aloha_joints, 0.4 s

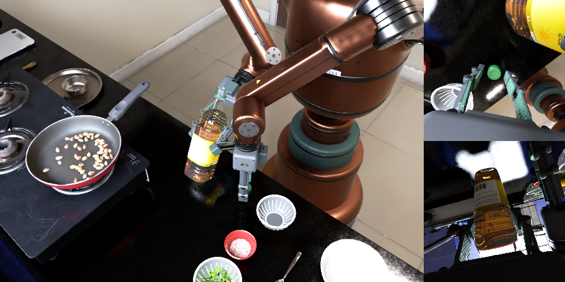R joints 128 39 -122 121 -146 68 -47, 654 -78 134, 90 5 -43, -5 100 1, 74. L joints 124 28 -129 86 136 -49 172, 650 60 25, 0 0 -100, -87 -50 0, 58. Torso joints 340. Camera 1183 440 924, -49 -46 -74, -66 75 -3
[2.166, 0.486, -2.249, 1.506, 2.376, -0.860, 3.005, 0.42, 2.227, 0.684, -2.128, 2.119, -2.554, 1.184, -0.816, 0.53, 0.340]

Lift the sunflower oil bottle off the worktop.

[2.165, 0.486, -2.249, 1.506, 2.376, -0.860, 3.005, 0.42, 2.345, 0.758, -2.171, 1.978, -2.155, 0.858, -1.158, 0.51, 0.340]
